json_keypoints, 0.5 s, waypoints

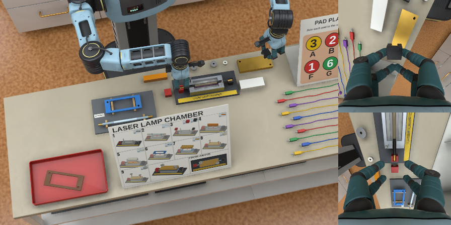R 452 18 912, 0 0 -100, 98 -21 0, 40, tips 19 -28 131, 19 28 131, -19 28 131, -19 -28 131. L 475 390 936, 0 0 -100, -99 -11 0, 22, tips 18 18 130, 19 -19 131, -19 -4 126, -19 6 126. Base. Camera 1239 -310 2625, -36 13 -92, 36 93 -1
{"right": {"points": [452.7, 18.1, 1031.5, 423.1, 23.9, 911.6, 481.8, 11.6, 911.5], "thumb": [18.6, -28.0, 130.9], "index": [18.6, 28.2, 131.3], "middle": [-18.6, 27.6, 131.3], "ring": [-18.6, -27.7, 131.3]}, "left": {"points": [475.4, 390.4, 1056.4, 454.4, 387.9, 936.4, 495.7, 392.6, 936.3], "thumb": [18.2, 18.3, 129.9], "index": [18.6, -19.5, 130.6], "middle": [-18.6, -4.1, 125.5], "ring": [-18.6, 5.5, 125.9]}, "base": [0.0, 0.0, 0.000]}

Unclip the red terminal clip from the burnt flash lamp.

{"right": {"points": [453.4, 23.0, 1031.0, 424.6, 29.4, 910.9, 483.1, 17.1, 911.1], "thumb": [18.6, -28.5, 130.9], "index": [18.6, 28.0, 131.3], "middle": [-18.6, 28.0, 131.3], "ring": [-18.6, -27.1, 131.3]}, "left": {"points": [475.4, 390.2, 1056.6, 461.8, 388.5, 936.6, 488.3, 391.5, 936.5], "thumb": [18.3, -10.8, 115.8], "index": [17.6, 25.5, 99.6], "middle": [-18.6, 21.5, 106.3], "ring": [-18.6, -20.6, 106.5]}}
